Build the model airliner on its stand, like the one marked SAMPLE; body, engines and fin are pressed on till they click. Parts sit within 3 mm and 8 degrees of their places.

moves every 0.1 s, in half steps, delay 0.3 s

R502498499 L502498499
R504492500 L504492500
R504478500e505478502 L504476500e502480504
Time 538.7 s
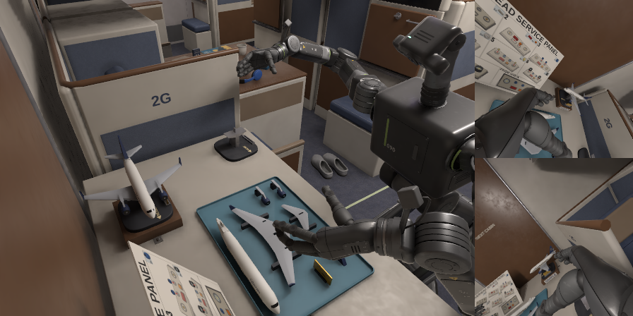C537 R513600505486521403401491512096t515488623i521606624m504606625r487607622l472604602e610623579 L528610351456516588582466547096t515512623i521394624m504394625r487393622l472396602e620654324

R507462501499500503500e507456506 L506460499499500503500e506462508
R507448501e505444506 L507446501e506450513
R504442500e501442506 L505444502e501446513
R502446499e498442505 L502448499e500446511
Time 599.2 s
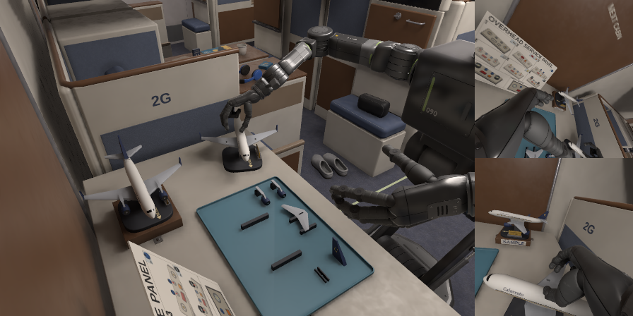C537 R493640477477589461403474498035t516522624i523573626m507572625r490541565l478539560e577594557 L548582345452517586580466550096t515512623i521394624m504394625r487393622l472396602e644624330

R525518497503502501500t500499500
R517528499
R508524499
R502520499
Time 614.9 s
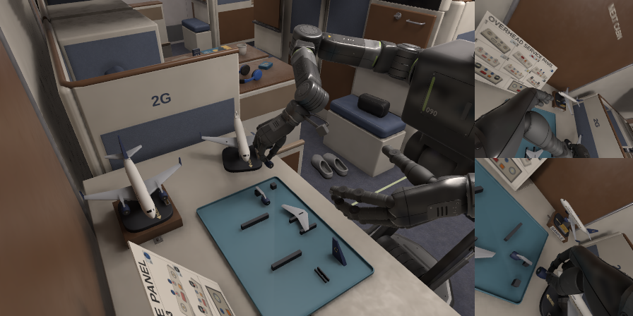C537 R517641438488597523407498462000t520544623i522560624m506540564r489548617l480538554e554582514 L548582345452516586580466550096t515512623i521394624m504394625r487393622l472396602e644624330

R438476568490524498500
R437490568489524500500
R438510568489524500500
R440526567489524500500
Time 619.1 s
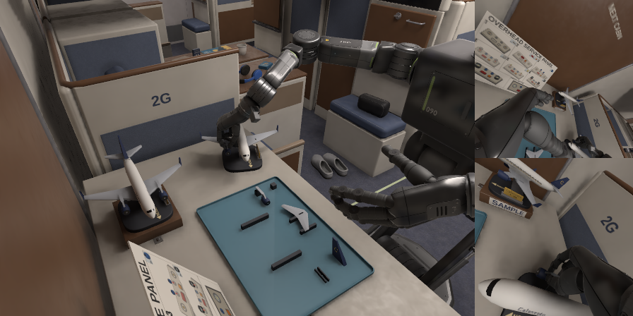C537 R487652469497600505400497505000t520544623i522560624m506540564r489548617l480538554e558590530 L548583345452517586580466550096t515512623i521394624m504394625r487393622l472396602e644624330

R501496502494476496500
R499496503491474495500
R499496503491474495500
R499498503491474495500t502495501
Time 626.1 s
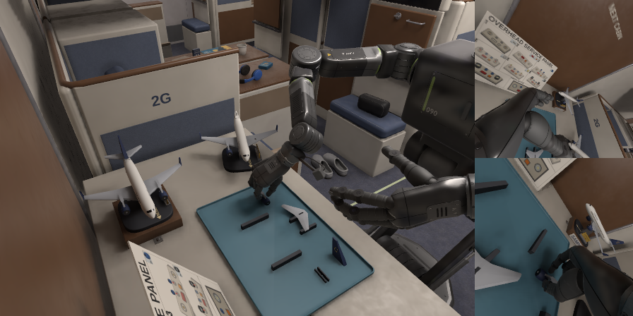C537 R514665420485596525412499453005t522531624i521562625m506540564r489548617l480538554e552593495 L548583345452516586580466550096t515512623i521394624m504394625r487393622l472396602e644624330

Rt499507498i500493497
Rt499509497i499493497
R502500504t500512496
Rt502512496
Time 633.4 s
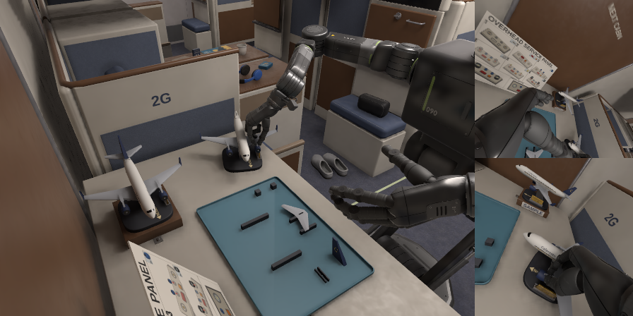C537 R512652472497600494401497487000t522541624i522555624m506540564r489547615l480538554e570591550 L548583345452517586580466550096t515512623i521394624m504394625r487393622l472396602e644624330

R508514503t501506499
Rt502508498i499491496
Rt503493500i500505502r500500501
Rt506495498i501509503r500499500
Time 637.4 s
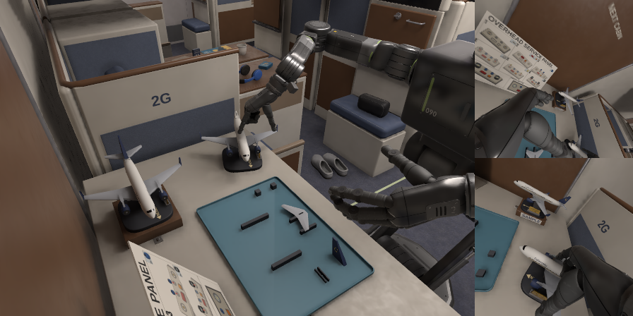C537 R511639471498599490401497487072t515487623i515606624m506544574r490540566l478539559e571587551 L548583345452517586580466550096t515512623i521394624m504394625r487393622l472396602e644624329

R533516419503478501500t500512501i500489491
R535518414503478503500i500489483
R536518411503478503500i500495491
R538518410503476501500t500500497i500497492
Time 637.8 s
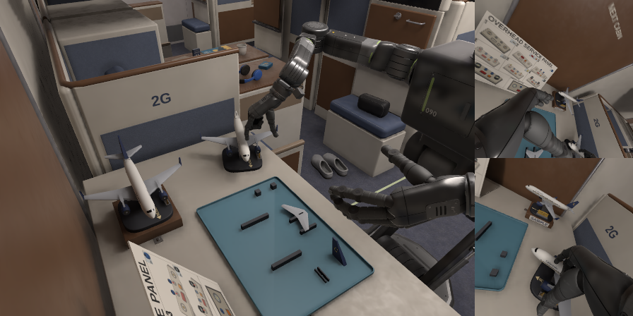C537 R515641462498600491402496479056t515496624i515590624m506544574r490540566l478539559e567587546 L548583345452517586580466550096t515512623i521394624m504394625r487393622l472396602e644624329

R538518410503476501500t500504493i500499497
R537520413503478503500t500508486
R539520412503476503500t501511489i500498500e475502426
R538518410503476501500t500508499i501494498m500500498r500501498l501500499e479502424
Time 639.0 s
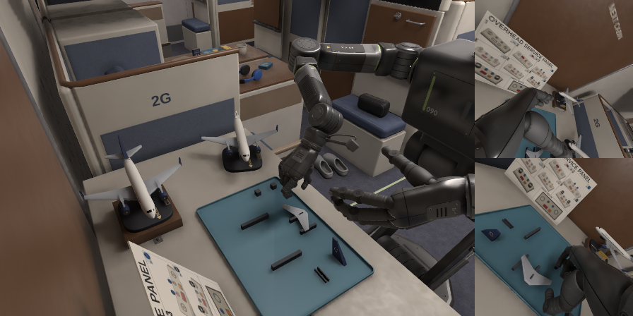C537 R537654406498600498425497434028t515516611i516575607m506544573r490540565l479539559e552589502 L548583345452516586580466550096t515512623i521394624m504394625r487393622l472396602e644624330

hold
hold
hold
R500498504
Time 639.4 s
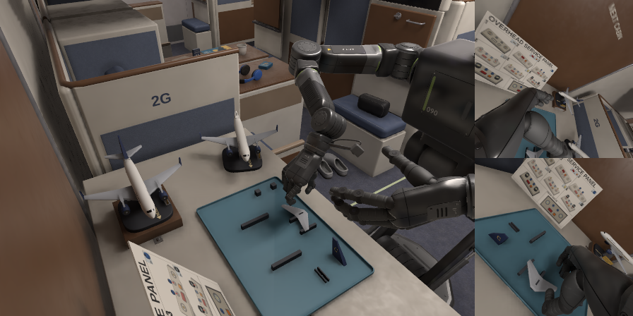C537 R538655403497600498427496432031t516515608i516578607m506544574r490540567l479539560e552590499 L548583345452516586580466550096t515512623i521394624m504394625r487393622l472396602e644624330

hold
hold
hold
R505518498
R511538491
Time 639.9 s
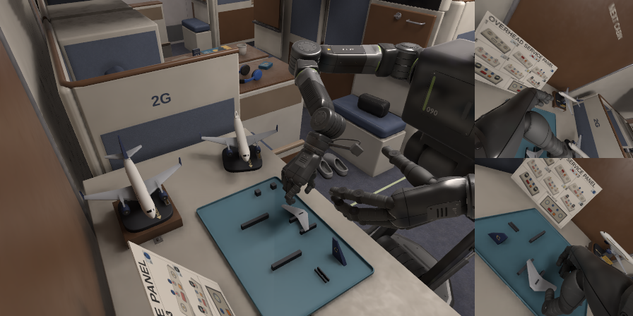C537 R538655404497600498427496432031t516515608i516578607m506544574r490540567l479539560e552590499 L548583345452516586580466550096t515512623i521394624m504394625r487393622l472396602e644624330

R513550490
R509550491499498498500
R507542497
R504530500500500500500
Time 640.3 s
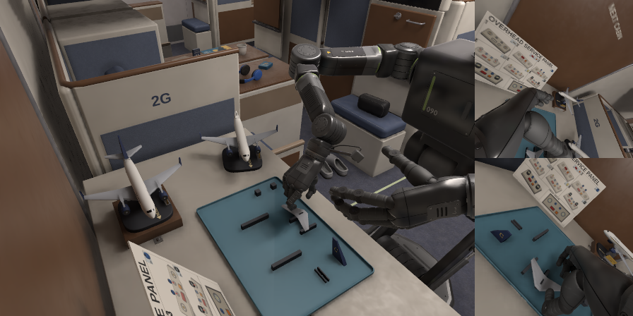C537 R539660402497600498427496432031t516515608i516578607m506544574r490540567l479539560e552593498 L548583345452516586580466550096t515512623i521394624m504394625r487393622l472396602e644624330

R503524503
R501516502
R501508502
R501502502
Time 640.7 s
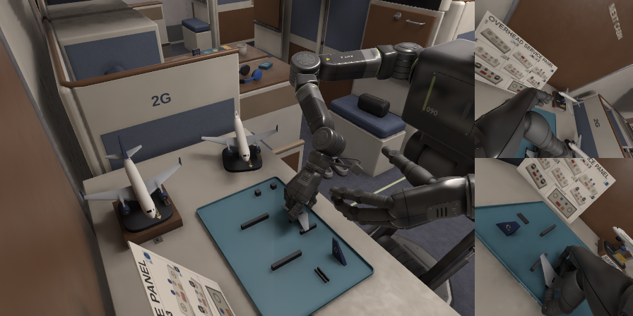C537 R541669401498600498427497432031t516515608i516578607m506544574r490540567l479539560e552598495 L548583345452516586580466550096t515512623i521394624m504394625r487393622l472396602e644624330

hold
hold
Rt500502499i500497500
Rt500505499i500495501
hold
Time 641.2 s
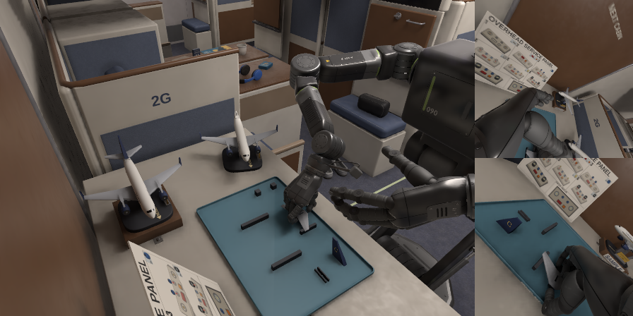C537 R540671401498600498427497432031t516515608i516578607m506544574r490540567l479539560e552600495 L548583345452516586580466550096t515512623i521394624m504394625r487393622l472396602e644624330

Rt500505499i500495500
Ri501495500
Ri501495500
Rt500499501i500499500
Rt500499500i500498499m500500499r500500499l500500499
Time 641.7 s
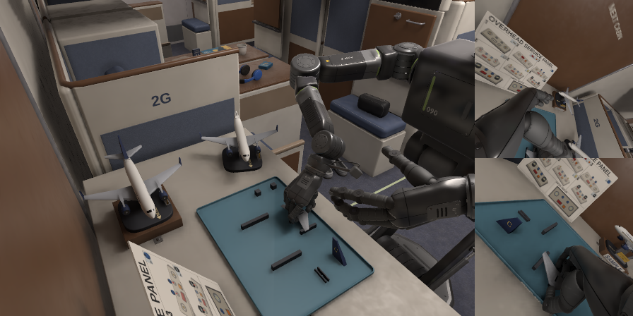C537 R540671401498600498427497432023t516520606i516573608m506544574r490540567l479539560e552600495 L548583345452516586580466550096t515512623i521394624m504394625r487393622l472396602e644624330

R501496502t500502499i500497498m500500497r500500497l500500497
R501488502l501500497
R502476504t501504499i501496499m500500497r500500497
R499460507m500500497r500500497l501501497
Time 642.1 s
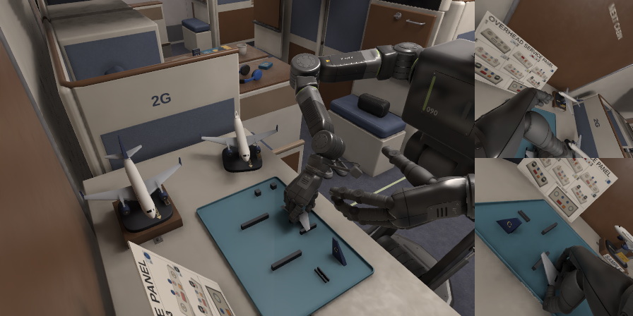C537 R540671401498600498427497432021t516520607i517570608m506544574r490540566l479539560e552600495 L548583345452516586580466550096t515512623i521394624m504394625r487393622l472396602e644624330

R496452511m500500497
R495450518m500500497r499500497l500500498
R493460523t499502499m500500497r499500497l500500498
R494476516
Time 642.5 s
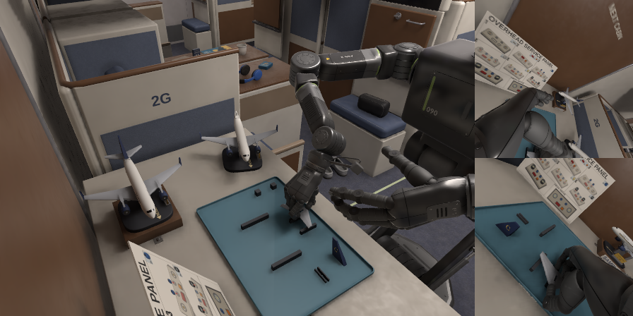C537 R540667401498600498427497432019t517523606i517569607m506544570r491540563l479539556e552597496 L548583345452516586580466550096t515512623i521394624m504394625r487393622l472396602e644624330

Ri500495498m500501497r500501498l500501499
R501496502
hold
hold
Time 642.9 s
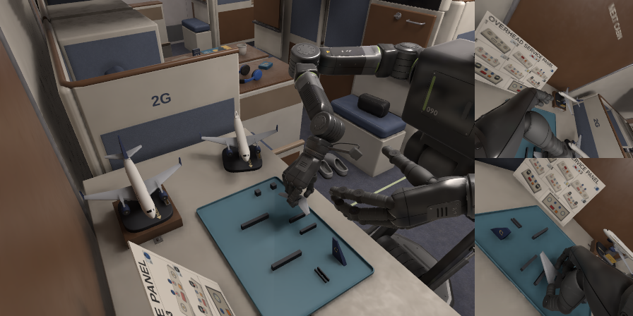C537 R539659405498600498427497432018t517523606i517569608m506544566r490540559l479540553e552592500 L548583345452516586580466550096t515512623i521394624m504394625r487393622l472396602e644624330

Rr500501499l500501499
R496496515500508500500
R488492536500520500500
R479488560500532500500
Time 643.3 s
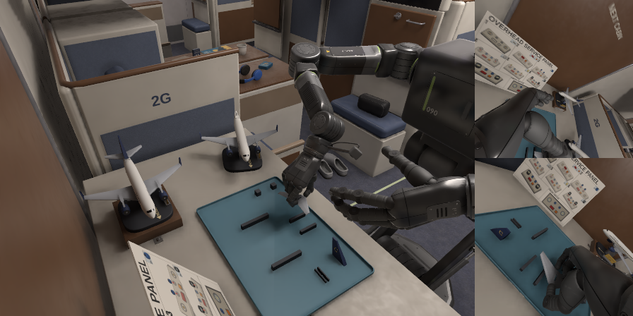C537 R539659405498600498427497432019t517523606i517569608m506545564r490541558l479541553e552592500 L548583345452516586580466550096t515512623i521394624m504394625r487393622l472396602e644624330

R471484577500540500500
R467480587500546500500
R466476590500550500500e507484545
R466474590500550500500e509482544
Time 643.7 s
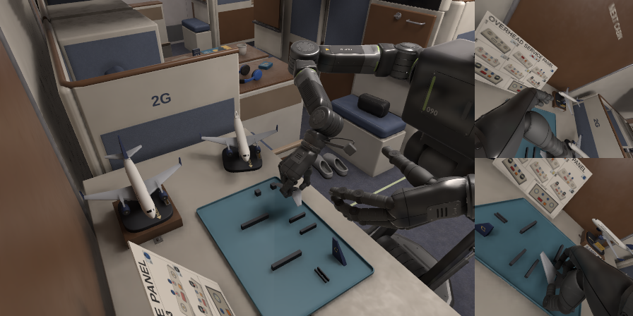C537 R535657414498600498416497446019t517523606i517569608m506545564r490542557l478542552e552592505 L548583345452516586580466550096t515512623i521394624m504394625r487393622l472396602e644624330

R468474589502550499500
R466472590502550499500
R466470590502550499500
R467468587502548499500
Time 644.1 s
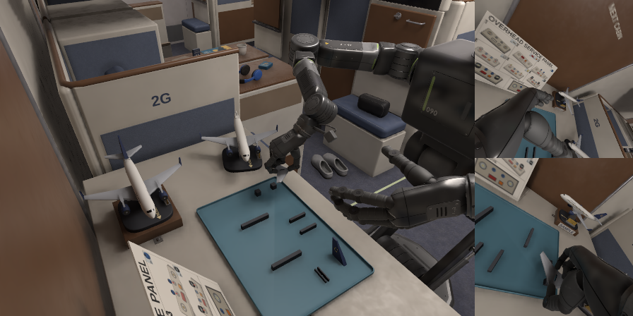C537 R528652433497600499402497479019t517523606i517569608m506545564r490542557l478542552e554589516 L548583345452516586580466550096t515512623i521394624m504394625r487393622l472396602e644624330

R468468585500548500500
R466468586500548500500
R465468588502550499500
R468470589502550499500
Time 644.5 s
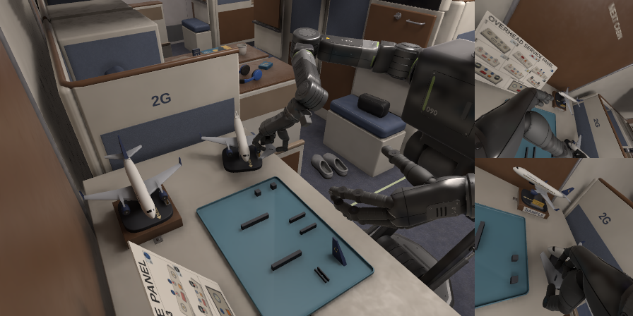C537 R521646452498600500401498516019t517523606i517569608m506545564r490542557l478542552e557587525 L548583345452516586580466550096t515512623i521394624m504394625r487393622l472396602e644624330

R468474589502548499500
R466478590502550499500e510488522
R465484588500550500500
R466490590501550502500
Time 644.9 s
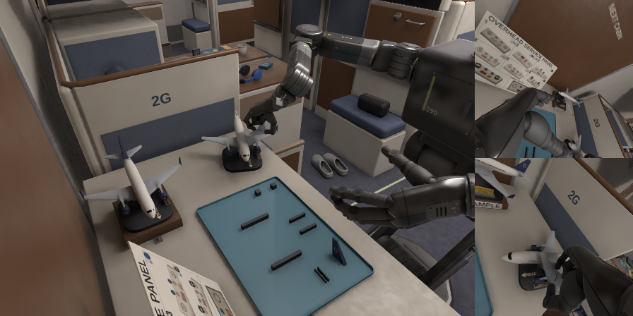C537 R513640471498600501414498551019t517523606i517569608m506545564r490542557l478542552e560585532 L548583345452516586580466550096t515512623i521394624m504394625r487393622l472396602e644624330

R465492593503552501500
R468500589502550499500
R470506584500548500500
R473508572500540500500t498501499i501495498
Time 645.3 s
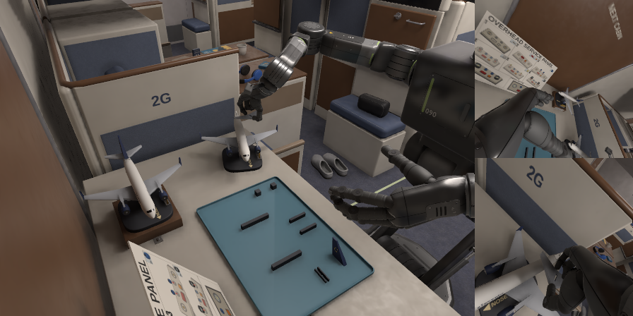C537 R505637490499600501438498579019t517523606i517569608m506545564r490542557l478542552e562584537 L548583345452517586580466550096t515512623i521394624m504394625r487393622l472396602e643625329

R480506557502532499500
R488502536503520501500
R496500515501508502500
hold
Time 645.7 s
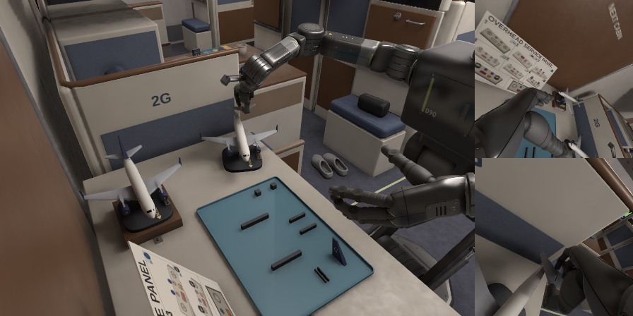C537 R499639507500600502467499594019t516523606i517569608m506545564r490542557l478542552e563586539 L548583345452517586580466550096t515512623i521394624m504394625r487393622l472396602e643625329

hold
hold
hold
hold
R503498497
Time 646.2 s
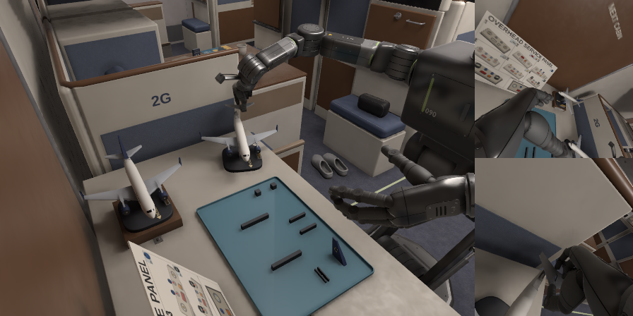C537 R498639510500600502473498596019t516523606i517569608m506545564r490542557l478542552e563587538 L548583345452517586580466550096t515512623i521394624m504394625r487393622l472396602e643625329

hold
hold
hold
R487502495503508497500
R474506492506512493500
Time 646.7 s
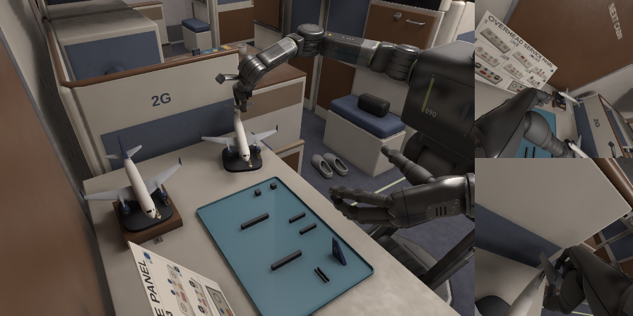C537 R498640510500600502473498596019t516523606i517569608m506545564r490542557l478542552e562587538 L548583345452517586580466550096t515512623i521394624m504394625r487393622l472396602e643625329

R478512490506510493500
R489512496
hold
hold
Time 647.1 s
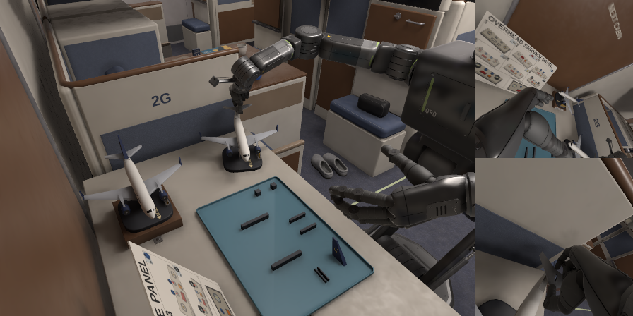C537 R494641509504600504478496598019t516523606i517569608m506545564r490542557l478542552e560587533 L548583345452517586580466550096t515512623i521394624m504394625r487393622l472396602e643625329

hold
R502498499
hold
R502502499497502499500
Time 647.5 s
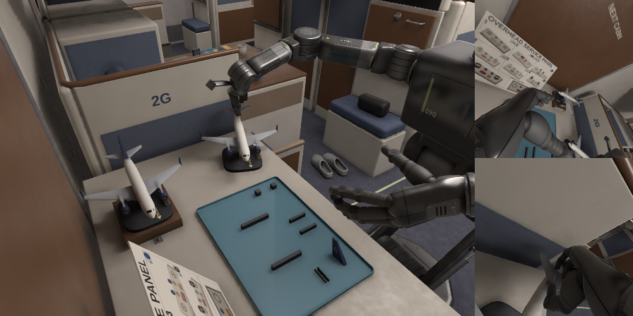C537 R493642509504600505479496598019t516523606i517569608m506545564r490542557l478542552e559588530 L548583345452517586580466550096t515512623i521394624m504394625r487393622l472396602e644625329

R501504502495504498500
R501506502
R503506501497500499500
R504506500
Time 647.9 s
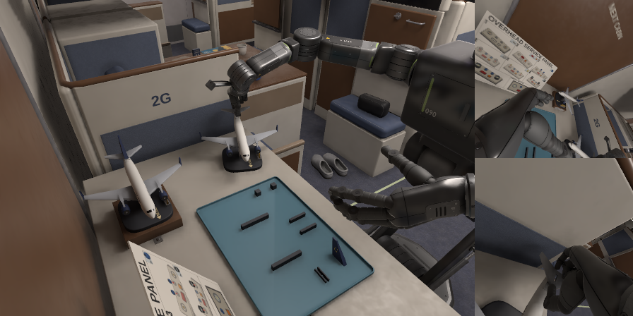C537 R493643509505600504480497598019t516523606i517569608m506545564r490542557l478542552e558588530 L548583345452517586580466550096t515512623i521394624m504394625r487393622l472396602e644625329

R503508501
R502508499
R502506499
Rt501502499i501495498
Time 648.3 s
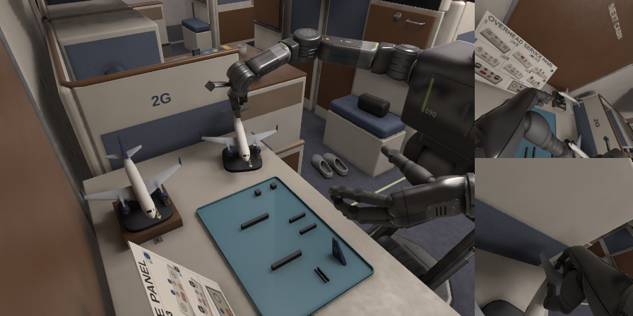C537 R493645509506600502481499598019t516523606i517569608m506545564r490542557l478542552e558589531 L548583345452517586580466550096t515512623i521394624m504394625r487393622l472396602e643625329

hold
R503498501
hold
hold
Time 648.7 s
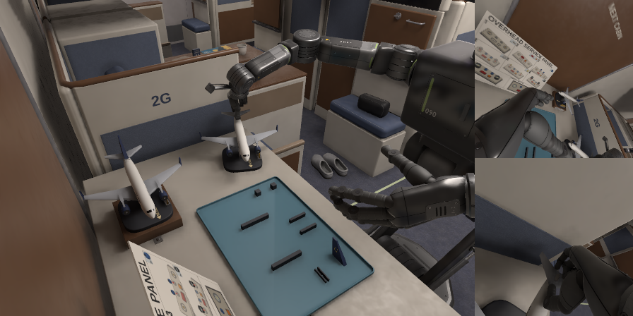C537 R493646509506600502481499598019t516523606i517569608m506545564r490542557l478542552e558589530 L548583345452517586580466550096t515512623i521394624m504394625r487393622l472396602e643625329

hold
Rt499501500i500497499
Rt501500500i500499500
Rt500499500i500501500
Rt500498500i500502500
Rt500497500i500503500
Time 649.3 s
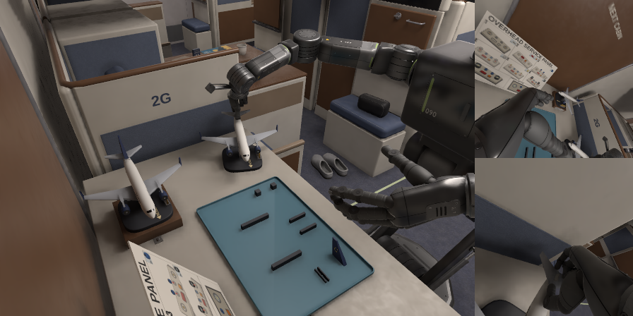C537 R493646509506600502481499598019t516523607i517569608m506545564r490542557l478542552e558589530 L548583345452517586580466550096t515512623i521394624m504394625r487393622l472396602e643625329

Rt500496500i500503500
Rt497493501i499506500m500499504r500500502l500499501
Rt497493501m500500506r500500504l501498505
Rt499496501m500500506r500499503
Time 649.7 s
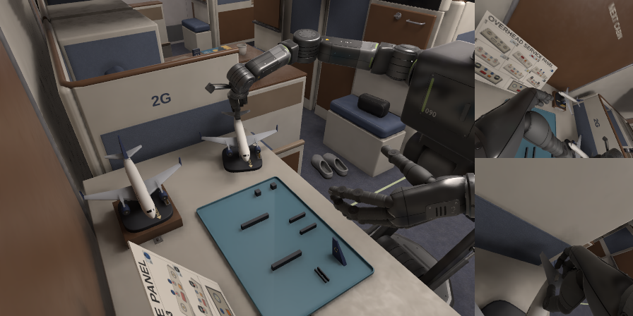C537 R493646509506600502481499598022t516521606i517571608m506545564r490542557l478542552e558589530 L548583345452517586580466550096t515512623i521394624m504394625r487393622l472396602e643625329

Rt501497500m500500505l500499503
R502492499t502501500i500501500m500499504r500500502l500500502
R504482498r500500502
R505470496l500500502
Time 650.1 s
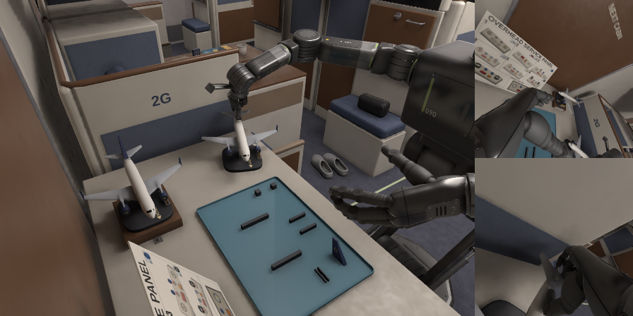C537 R493646509506600502481499598031t514515607i516577608m506544570r490541561l479540556e558589530 L548583345452517586580466550096t515512623i521394624m504394625r487393622l472396602e643625329

R508460494m500500501r500500502
R509454491l500500501
R511452491r500500502l501500501e499468494
R509464491e499470494
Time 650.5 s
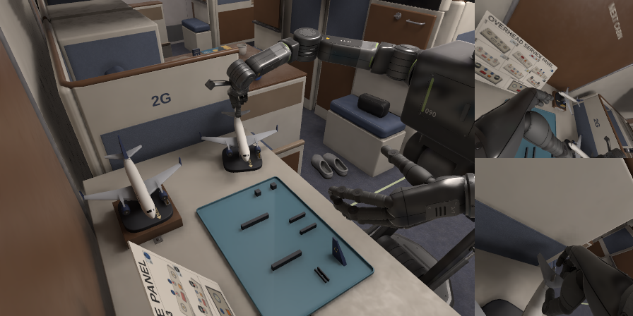C537 R494642508506600502481499598030t516516607i516577608m506543574r490541563l478539558e558588531 L548583345452517586580466550096t515512623i521394624m504394625r487393622l472396602e643625329

Rr500499501
Rr500499501
hold
hold
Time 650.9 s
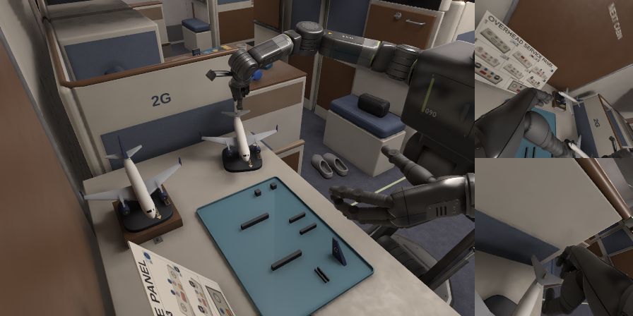C537 R495634507505600502481499598030t516516607i516577608m506543574r490541565l479539559e559583530 L548583345452517586580466550096t515512623i521394624m504394625r487393622l472396602e643625329

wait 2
Rt501499503i499503505
Rt502492512i498512514
Rt501482516i499521516
Rt498476511i500523509
Rt499482504i501513502
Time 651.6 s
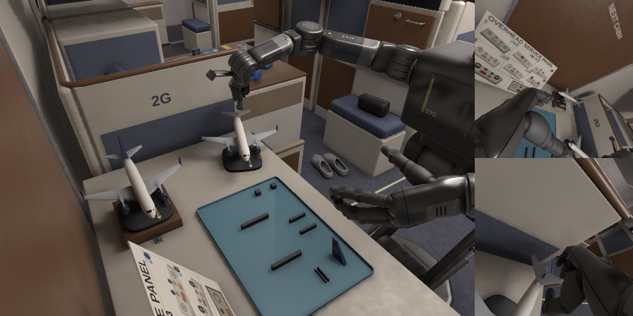C537 R495634507506600502481499598030t516516608i516578609m506543574r490540566l479539559e559583530 L548583345452517586580466550096t515512623i521394624m504394625r487393622l472396602e643625329

Rt499490500i501505499
Rt499496500
hold
Rt499499500
